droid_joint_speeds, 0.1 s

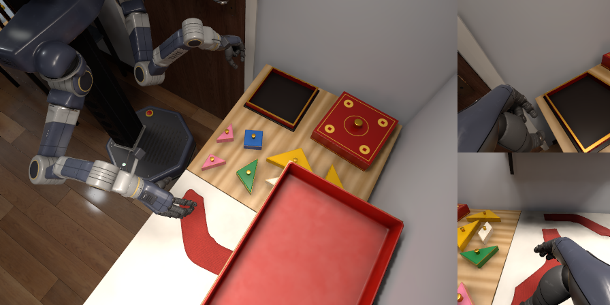R joints 88 63 -63 97 73 -69 38, 500 -421 930, 29 50 -82, 87 -50 0, 96, tips 15 -12 123, 21 106 124, 4 106 125, -13 107 122, -28 104 102. L joints -57 57 39 95 -75 -98 58, 532 111 949, 33 -7 -94, -36 -93 -6, 13, tips 15 -27 124, 15 -66 125, 6 -44 74, -10 -40 66, -21 -39 60. Torso joints 470. Base. Camera 760 -648 1806, -16 41 -90, 95 29 -4

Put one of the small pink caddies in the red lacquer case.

[0.00, 0.01, 0.00, 0.00, 0.00, 0.00, 0.01, 0.00, 0.000, 0.000, 0.000, 0.000, 0.000, 0.000, 0.000, 0.000, 0.000, 0.000, 0.000, 0.000, 0.000, 0.000, 0.000, 0.09, -0.06, -0.84, -0.30, 0.49, -0.02, 0.89, 0.86, 0.000, 0.000, 0.000, 0.000, 0.000, 0.000, 0.000, 0.000, 0.000, 0.000, 0.000, 0.000, 0.000, 0.000, 0.000, -0.003, 0.000, 0.000, 0.00]
